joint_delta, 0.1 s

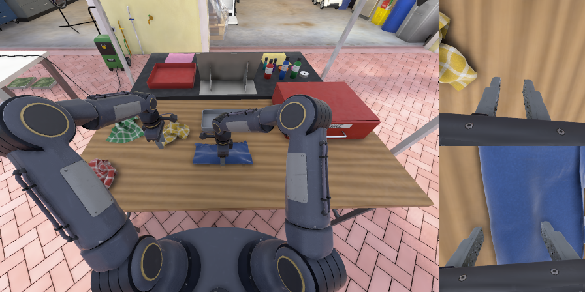R joints -16 56 10 84 -34 54 -45, 507 -15 30, -1 0 -100, 100 1 -1, 76. L joints 9 34 9 87 -28 62 -77, 517 263 122, 0 -1 -100, -100 -1 0, 30. Torso joints 466. Base. Head 0 52. Camera 49 1 693, 62 0 -78, 0 -100 0

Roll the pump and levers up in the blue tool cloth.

R498505495504496488510500 B500500500
